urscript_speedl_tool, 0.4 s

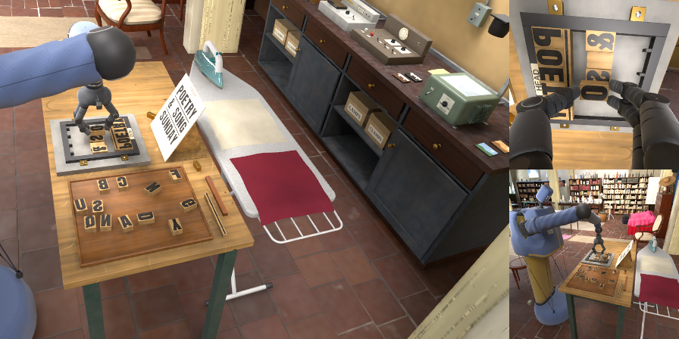R -412 976 1263, 0 100 1, -91 0 -40, 46, tips 0 -35 176, 15 34 178, -15 34 178. Base. Camera 1917, 12 64 76, 98 -18 0

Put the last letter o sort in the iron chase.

speedl(in_tool([-0.029, 0.011, 0.014, 0.00, 0.01, 0.00]), a=5)
rq_move(202)
set_thumb([0.000, 0.000, 0.000])
set_index([0.000, 0.000, 0.000])
set_middle([0.000, 0.000, 0.000])
set_base([0.000, 0.000, 0.000])
